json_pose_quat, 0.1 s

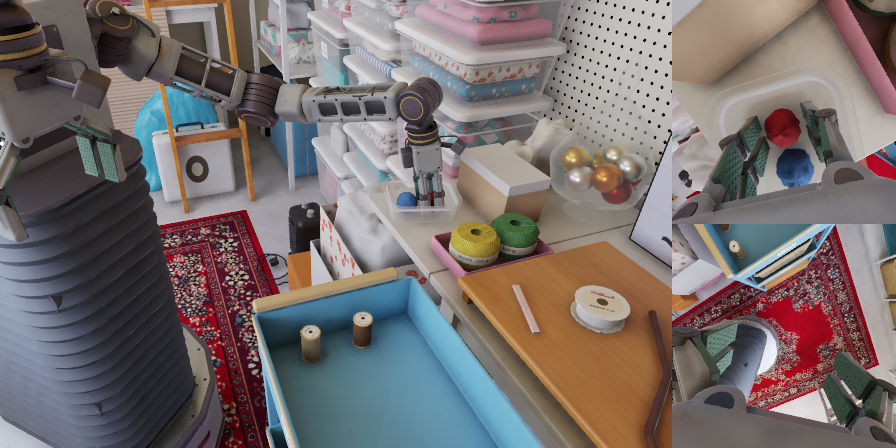R 466 -223 344, 0 0 -100, 0 -100 0, 112. L 692 458 34, 17 9 -98, 47 -88 0, 54. Camera 912 -509 620, -35 75 -56, 91 42 0
{"right": {"position": [0.466, -0.223, 0.344], "rotation": [0.001, -1.000, 0.000, 0.001], "gripper": 0.112}, "left": {"position": [0.692, 0.458, 0.034], "rotation": [0.024, -0.966, -0.239, -0.092], "gripper": 0.054}}

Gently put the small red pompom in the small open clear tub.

{"right": {"rotation": [0.000, -1.000, 0.000, 0.001]}, "left": {"position": [0.692, 0.458, 0.043]}}
